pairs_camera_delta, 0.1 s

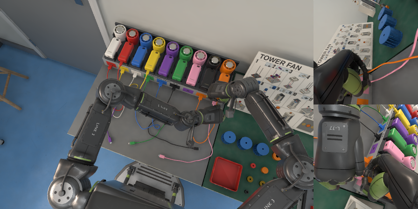R 274 -19 917, 32 31 90, -85 -34 41, 0, tips 19 38 106, 21 52 109, 7 45 64, -11 43 57, -22 42 52. L 266 42 931, 32 -19 93, -94 -1 33, 0, tips 18 -39 106, 19 -52 108, 7 -43 65, -10 -41 58, -22 -40 53. Base. Camera 951, 1 -32 -95

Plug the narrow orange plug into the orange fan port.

R: position x=+1 y=-2 z=+1 rotation rx=+0.0 ry=+0.1 rz=+0.1 grip=+1 thumb thumb_x=+0 thumb_y=+10 thumb_z=-5 index index_x=+0 index_y=-9 index_z=-6 middle middle_x=+0 middle_y=+0 middle_z=-1 ring ring_x=+0 ring_y=+0 ring_z=+0 little little_x=+0 little_y=+0 little_z=+0 | L: position x=+0 y=+0 z=+0 grip=+2 thumb thumb_x=+0 thumb_y=+5 thumb_z=+0 index index_x=-1 index_y=-8 index_z=+0 middle middle_x=+0 middle_y=+0 middle_z=+7 ring ring_x=+0 ring_y=+0 ring_z=+4 little little_x=+1 little_y=+1 little_z=+4 | base forward=+0 left=+0 turn_left=+0.0
